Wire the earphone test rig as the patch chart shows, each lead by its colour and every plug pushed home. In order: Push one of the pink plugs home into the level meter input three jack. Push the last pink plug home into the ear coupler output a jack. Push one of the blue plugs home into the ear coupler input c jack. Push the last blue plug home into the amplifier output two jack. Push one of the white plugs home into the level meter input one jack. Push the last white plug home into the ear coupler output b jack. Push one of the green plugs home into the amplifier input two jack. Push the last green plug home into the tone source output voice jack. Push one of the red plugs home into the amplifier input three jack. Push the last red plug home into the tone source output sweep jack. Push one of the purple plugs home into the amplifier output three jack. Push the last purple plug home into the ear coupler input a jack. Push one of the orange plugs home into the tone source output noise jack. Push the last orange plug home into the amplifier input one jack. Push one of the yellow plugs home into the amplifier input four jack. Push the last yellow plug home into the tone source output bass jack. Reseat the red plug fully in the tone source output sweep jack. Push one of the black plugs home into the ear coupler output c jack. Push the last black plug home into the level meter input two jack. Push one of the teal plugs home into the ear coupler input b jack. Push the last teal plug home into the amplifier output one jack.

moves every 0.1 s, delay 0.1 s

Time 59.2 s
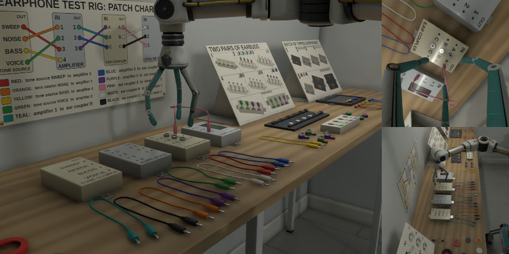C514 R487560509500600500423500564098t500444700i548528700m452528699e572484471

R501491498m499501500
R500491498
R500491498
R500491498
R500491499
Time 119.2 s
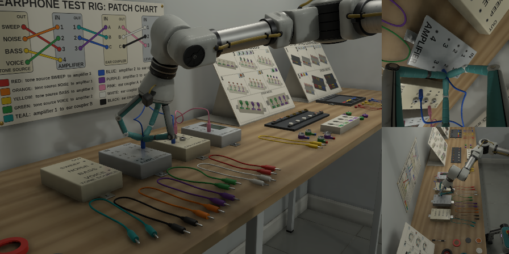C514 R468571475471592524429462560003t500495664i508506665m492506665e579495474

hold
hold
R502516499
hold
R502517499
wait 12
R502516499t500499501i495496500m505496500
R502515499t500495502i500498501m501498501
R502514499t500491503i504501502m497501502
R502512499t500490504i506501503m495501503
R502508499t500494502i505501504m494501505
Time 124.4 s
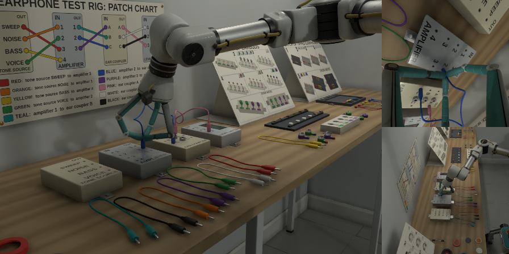C514 R468570476471593524429463560003t500494664i508504666m493504666e579494474

R501515498t500502500i493496497
R501516499t500501500i495497498m506496498
R501516499t500500501i496497499m505496499
R501516499
hold
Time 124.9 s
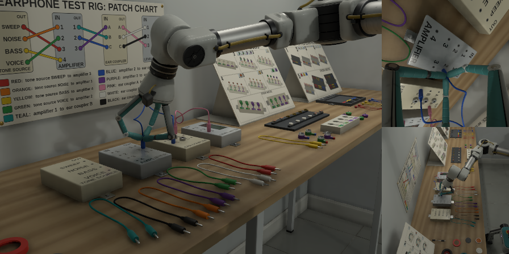C514 R468571476471592524429462560003t500496663i508506665m492506665e579495474

hold
hold
R501516499
R502517500
hold
hold
hold
hold
R503517500
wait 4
R502517500
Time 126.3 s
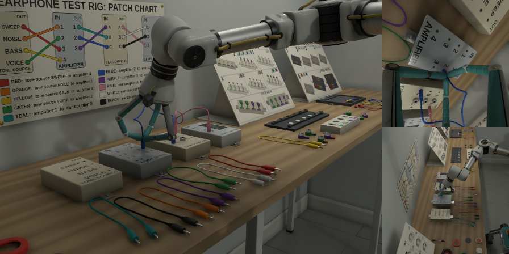C514 R468571476471592524429462560003t500496663i508506664m492507664e579496474

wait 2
R502515500t500495507i498497505m502497505
R502513500t500479522i511505520m489504520
R502511500t500457533i532517532m468516532e501501500
R500505501t500458526i536520527m463520527e501499500
R502501499t500452522i526515514m473515514e503497501
R502506499t500452514i511506504m489507504
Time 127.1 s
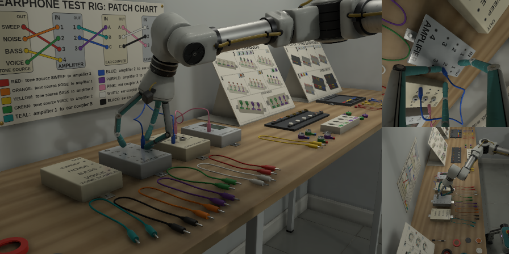C514 R468569476471592524429462560064t500482689i543525698m458524698e579494474

R503505498t500451509
R504503498498500497500t500449506
R504502498495500492500t500448503
R502502500490500487500t500452501
R500502501487500483500
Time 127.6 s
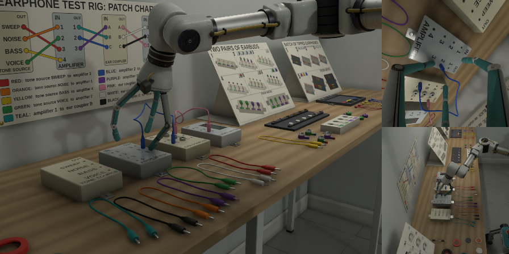C514 R468565476474594522428466561090t500457698i548528700m452528700e578492474

R499501500485500482500
R498498500486500483500t500481499
R498494499488500485500t500494500
R498491498491500490500t500513502
Rt500519502
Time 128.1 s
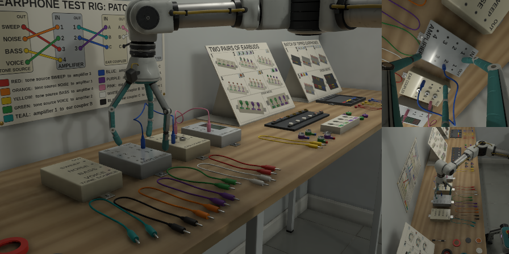C514 R469565476497600503424496564112t500424698i548528700m452528700e564490467

Rt500516501
R501498499t500508500
hold
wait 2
R500498498
R500496498
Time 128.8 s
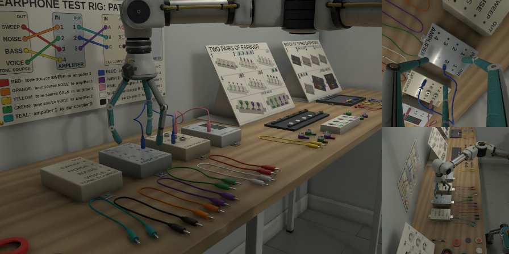C514 R469564476500600500424500564099t500444700i548528700m452528700e561489465

R500493498e498495498
R501492498
R501492499
R501492499
R500492499
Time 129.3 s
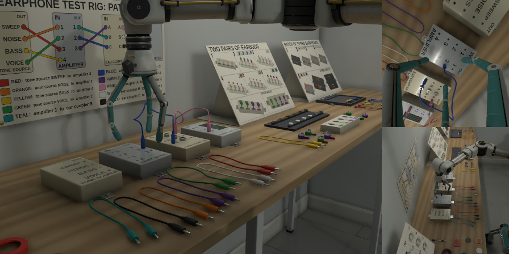C514 R469562476500600500424500564099t500444700i548528700m452528700e561487465

R500492498
R500492498
R500492498
R500491499
R501491499
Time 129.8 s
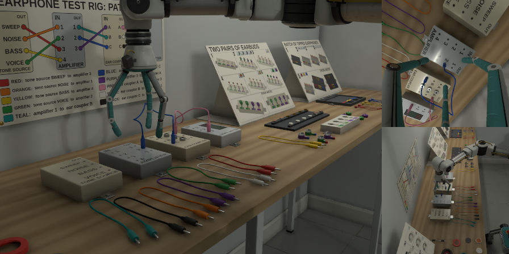C514 R469559476500600500424500564099t500444700i548528700m452528700e561486465

R501491498
R501492498
R500492498
R500492498
R500491499
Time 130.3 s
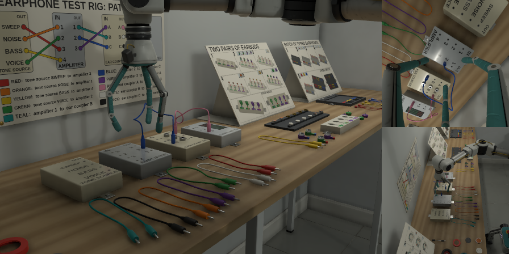C514 R469556476500600500424500564099t500444700i548528700m452528700e561484464

R501491499
R501491499
R501491498
R500491498
R500491498
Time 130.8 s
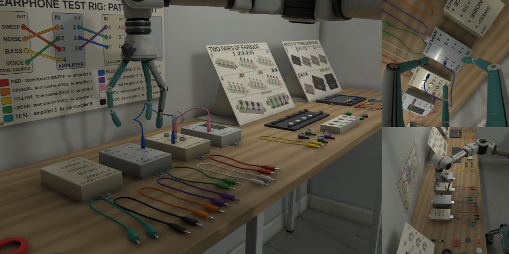C514 R469553476500600500424501564099t500444700i548528700m452528700e561483464

R500491499
R500492499
R500492499
R501492498
R501492498
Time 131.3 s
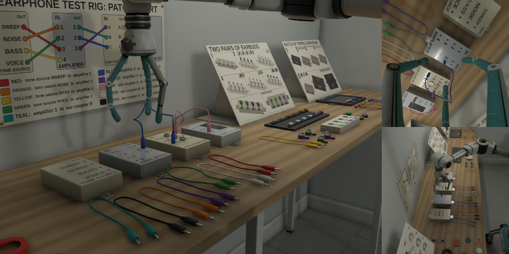C514 R469550476500600500424500564099t500444700i548528700m452528700e560482464

R501492498
hold
hold
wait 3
R500494499t500503500i498499500m502499500
R500488499t500508500i493496500m507496500
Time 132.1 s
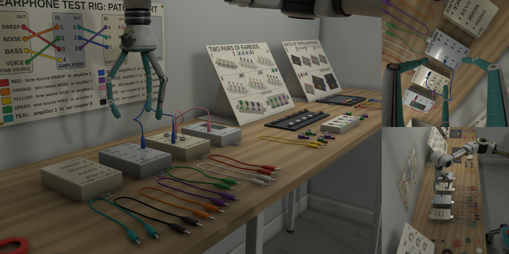C514 R469548476500600500424500564099t500444700i548528700m452528700e560481464

R500478499t500512500i490494500m510494500
R502469498t500512495i490494497m510494497e497483495
R507462495t500512483i490494485m510494484e501481498
R513459492500500499500t500512471i490494474m510494473e507480500
R524464487499500498500t500511475i490494473m509494473e517485507
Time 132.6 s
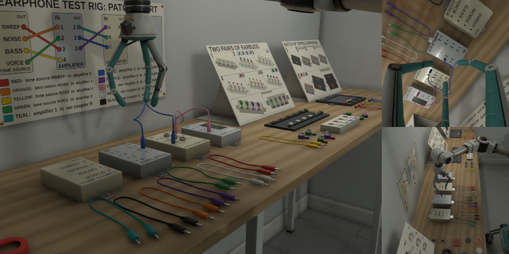C514 R469540476500600500424500564066t500461692i534520694m466520694e560476463

R535471483498500497500t500511486i491495483m508495484e527488513
R546480477497500496500t500511497i491495494m509495495e535491518
R555487473496500495500t500505500i495497499m505497499e544495521
R560492471496500495500t500505500i496498500m505498500e547496521
R561496470496500495500t500502499i498499499m502499499
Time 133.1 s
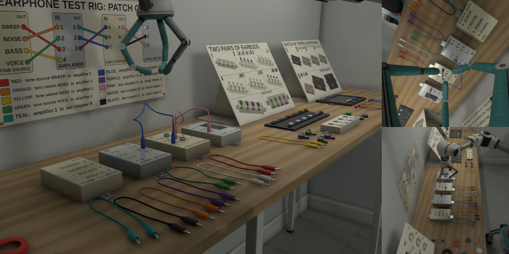C514 R483530469503600497424504564030t500479668i519511668m481511668e572471468

R559502471496500495500t500509495i491495495m509495495
R556509472496500495500t500501499i499499499m501499499
R550520475496500495500t500506497i493496497m507496497
R545530477496500495500t500497503i502501503m498501503
R540539479496500496500
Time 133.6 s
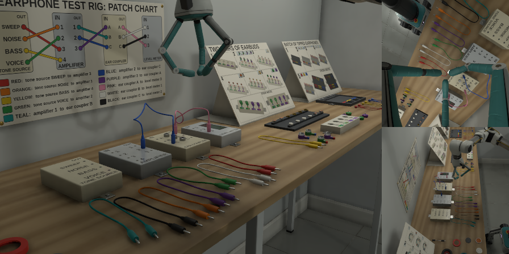C514 R506531458509599493424511564018t500485665i513508665m487508665e590472475

R537546481497500496500e529521510
R535549482497500497500e526521508
R534551482497500497500
R533551483
R533551483498500497500
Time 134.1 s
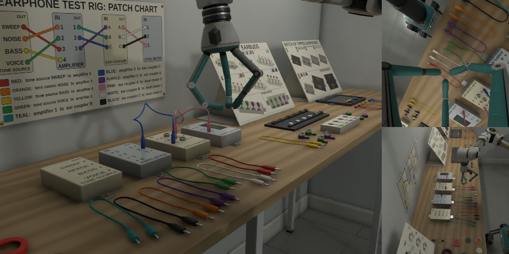C514 R521549451514598489425518563021t500482667i515508667m485509667e600480479

R530546485
R526540486498500498500
R520530489
R515521491499500499500
R508512495
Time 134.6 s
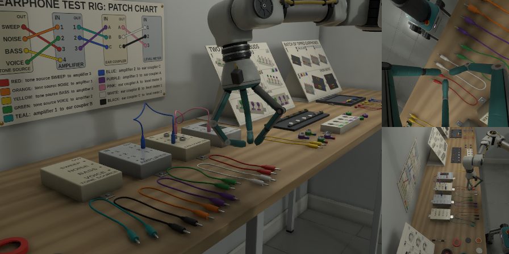C514 R533568445517598486425522563021t500482667i515508667m485509667e609489481

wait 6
R500498499
hold
hold
R500501497500499500500
R500505495500497500500
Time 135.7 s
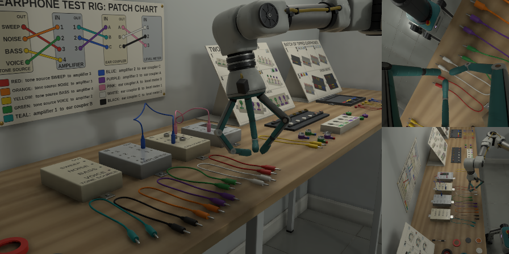C514 R534570445517598486425522563021t500482667i515508667m485509667e609490481

R500511490500495500500
R500517487500493500500e494506500
R500523484500492500500e492508500
R500526483499491500500
R500525485499492500500
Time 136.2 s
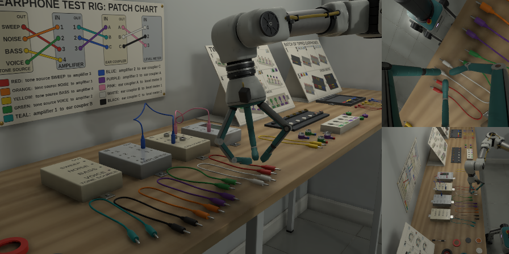C514 R534575441518598487421522558021t500482667i515508667m485509667e607492481

R501522488500494500500
R500517492
R501514495
R500509498500499500500
R500506499
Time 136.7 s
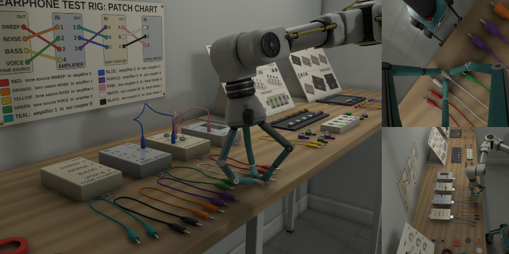C514 R534584438519597488417522551021t500482667i515508667m485509667e604496480

hold
hold
R500503499
Rt500501502m499500500
hold
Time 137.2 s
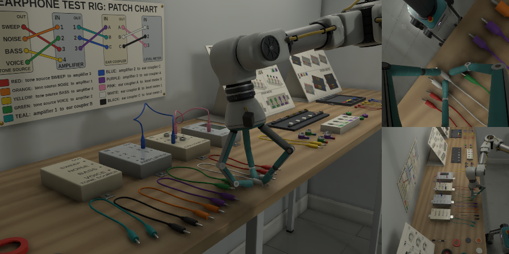C514 R534584438519597488417523551022t500482666i515508667m485509667e604496480

hold
Rt500499501i497498500m503498500
Ri496498500m504498500
Ri496498500m504498500
Rt500499501i496498500m500501500
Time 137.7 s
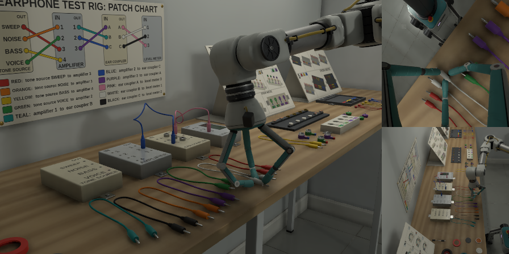C514 R534584438519597488417523551019t500481667i512507667m487507667e604496480

Ri499500500m501500500
Rt500503499i497498498m505498498
Rt500504499i497498498
Rt500504499
Rt500504499m504498498
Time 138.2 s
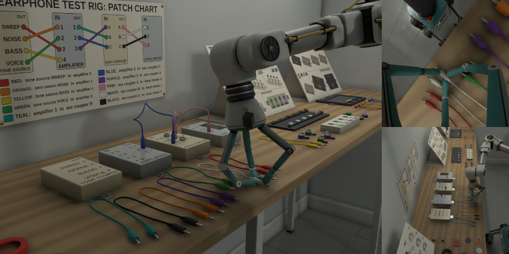C514 R534585438519597488417523551015t500481666i509505666m489506666e604496480

Rt500505499i496498498m505497498
Ri495497497m506497497
Rt500506498i494497497
Rm507496497
Rt500507498i493496496m508496496
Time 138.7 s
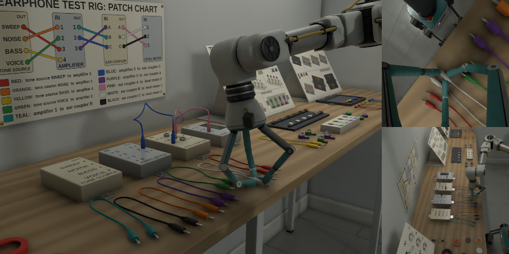C514 R534585438519597488417523551014t500482665i509505666m489506666e604496480

hold
Rt500508497i491495495m509495495
hold
R500501499t500509497i490495494m511494494
R500499499t500509497i489494494m511494494
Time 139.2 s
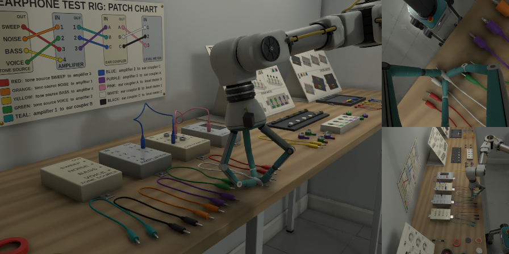C514 R534585438519597488417523551012t500483664i509504666m490505666e604496480

R500496499m512494494
R500490499500501500500i488494493
R502482498500502500500t500509496
R504470497501503500500t500507497i490495495m509496496
R506459497501505500500t500506498i491496496m508497497
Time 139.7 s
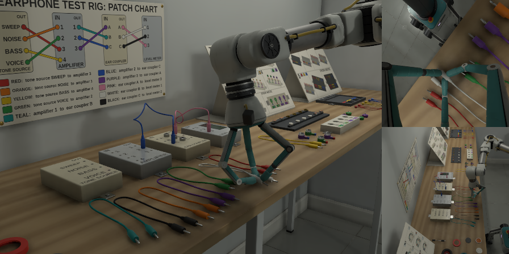C514 R535583437519597488417523551010t500485665i509504666m491504665e604496480

R508447496501508500500e516474501
R511440495501510501500e520472500
R513433495501511501500i491495495e520468498
R514431494501512500500
R514429494502513500500t500507496i490495494m510496495
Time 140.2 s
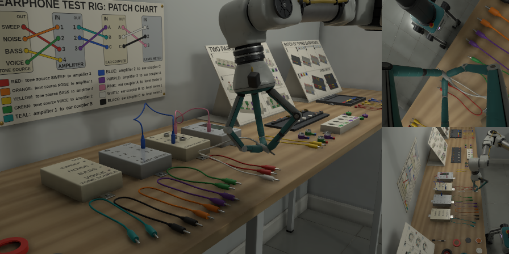C514 R538561436516598487424521561011t500485666i509505667m491504666e612484480

R514428493502513500500t500508495i489494493m511495494
R514428493502513500500t500509495i487493493m512494494
R515428494501513500500
R515430496501513500500e520471493
R516433498501514500500e519472492
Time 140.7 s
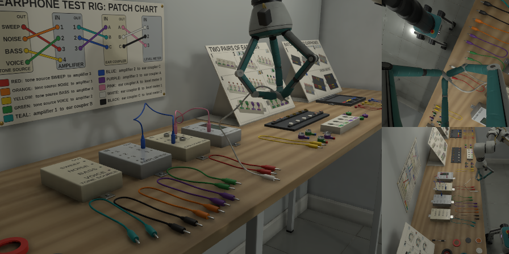C514 R543536435513598487434518573010t500485666i509504666m491504666e617474479

R516439503502515500500m511495494e522475492
R518446508502516501500t500506497i491496495m508497496
R519454515502517501500
R520460521502518501500
R520466526502519501500
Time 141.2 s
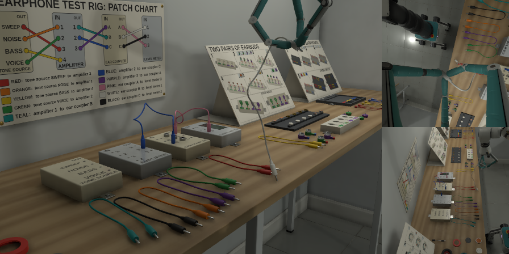C514 R549513437509599487451516585011t500485666i509505667m491504666e625464476

R521471529502519500500
R521478531503519500500
R520483532503519501500
R519489532503518501500
R517493532503517501500
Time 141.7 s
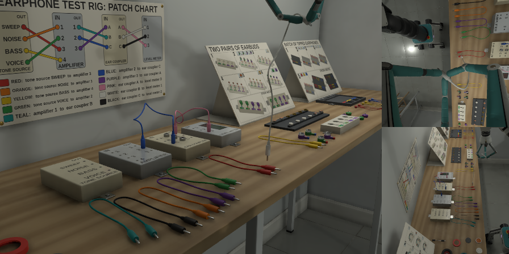C514 R557502448504599488474513596011t500485666i509505667m491504666e636465474

R515496530502514501500
R513498527502513500500
R512499522502511500500
R510499517502509500500
R507499512502506500500
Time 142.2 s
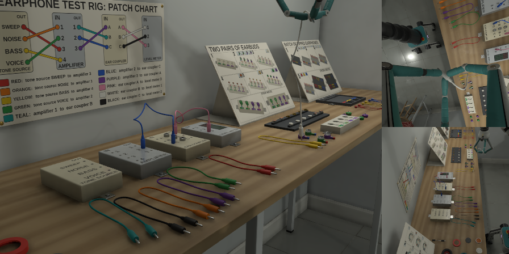C514 R563500462501599490495510599011t500485666i509505667m491504666e644470473

R505498508501504500500
hold
R501499501501501500500
hold
hold
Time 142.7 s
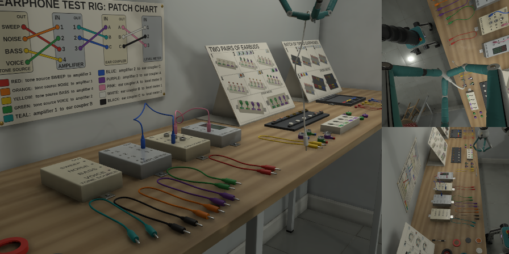C514 R565500465500600491499509600011t500485666i509505667m491504666e645470473

hold
hold
R500498498
hold
hold
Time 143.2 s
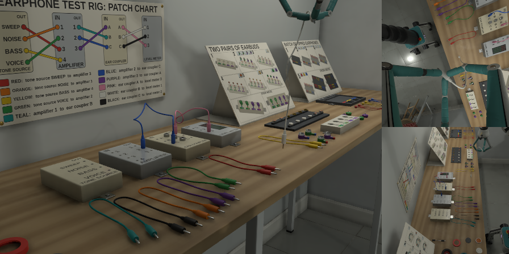C514 R565501465500600491500509600011t500485666i509505667m491504666e645470473

hold
hold
hold
hold
hold
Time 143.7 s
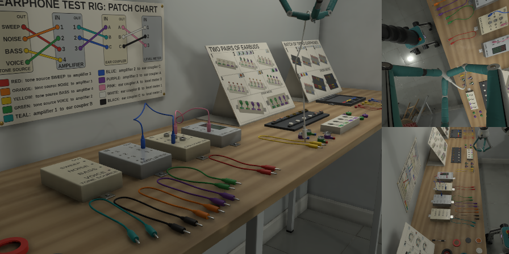C514 R565500465500600491500509600011t500485666i509505667m491504666e645470473

hold
hold
R497500496
R493501494
R486503491
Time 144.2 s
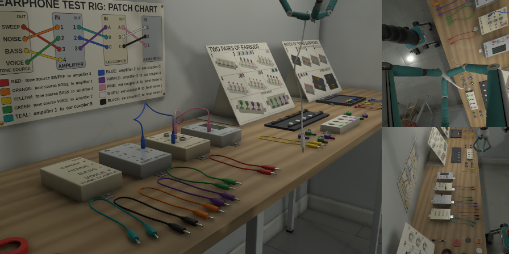C514 R564500465500600491500509600011t500485666i509505667m491504666e645470473

R480506489e490495502
R476512489502500500500
R476518491504500500500
R479526495507500501500
R483534499510500501500
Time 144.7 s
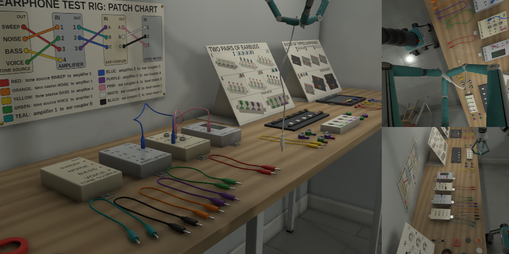C514 R556505462501600494500506600011t500485666i509505667m491504666e639468474

R486539504512500501500
R486541509513500501500
R482542516514500501500
R477542523514500500500
R472541530515500500500e483510506
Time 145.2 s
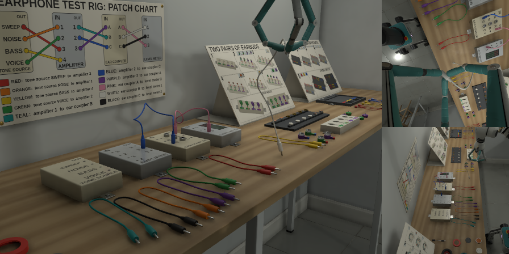C514 R551519465500600508500492600011t500485666i509505667m491504666e637472476

R468541534515500500500
R467540537516500501500t500507496i489495494m509496496
R466540539516500501500t500508495i488494493m510495495
R465539540516500501500t500509495i487493492m512495494
R465538541516500501500
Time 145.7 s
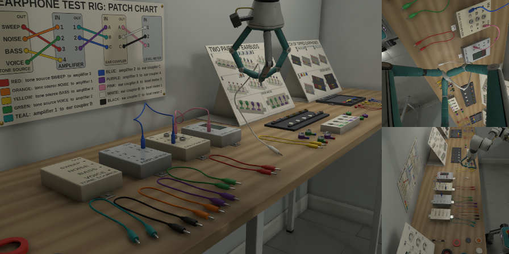C514 R539535480501596527500473596010t500485666i509505666m491504666e627476478

R465535543515500501500e471514504
R465531545514499501500
R466526549512499501500
R466523552511499501500
R465520554509500501500e471512501
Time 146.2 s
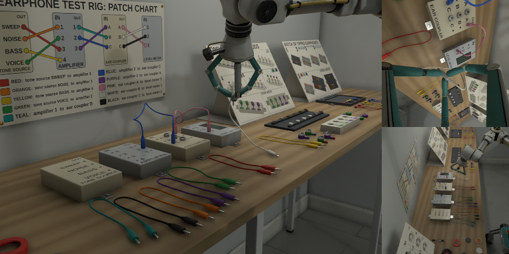C514 R525549499500590544500456590010t500485666i509504666m491504666e615481480

R465518555509500501500e469511500
R466517554509500501500e468511499
R468517552509500501500e468513498
R472520545508500501500e470513497
R476522536
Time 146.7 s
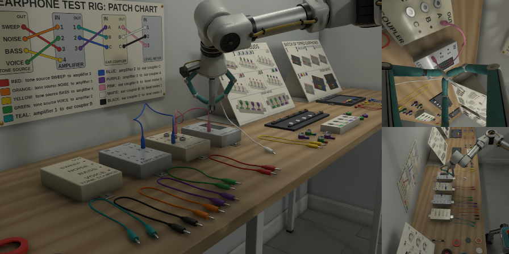C514 R510558523500584555500445584010t500485666i509504666m491504666e600486480

R480523523504499501500
R484522510
R486517499502499500500t500505497i490496495m507497497
R489511492
R491506490501500500500
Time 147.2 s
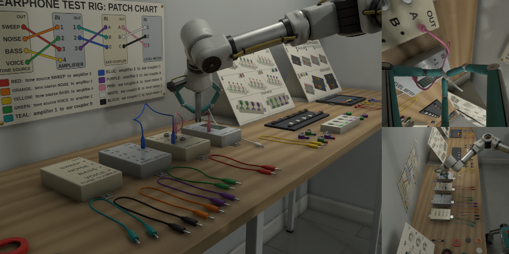C514 R503566530500582558500442582010t500485666i509504666m491504666e593490479

R494503491t500506497
hold
hold
hold
hold
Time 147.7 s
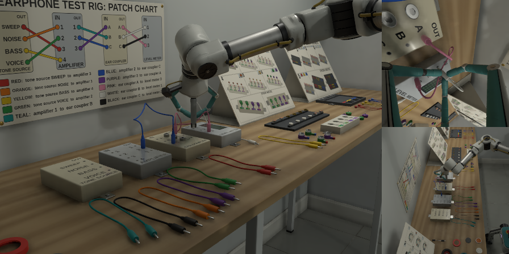C514 R500568528500581558500442581011t500485666i509505666m490504666e591491478

R500495498
R499491497
R499485496
R499480495
R498479493e499490499
R497480490
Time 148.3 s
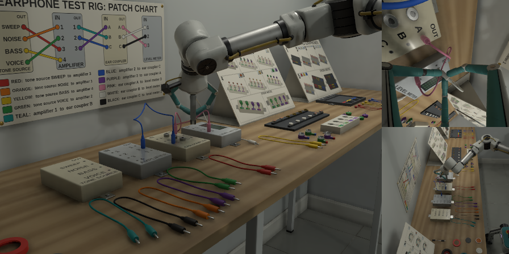C514 R500564527500581559500441581011t500485666i509505666m490504666e591489478

R496486486
R496493484i491495495m509496496
R496502486
R497510489
R499516494
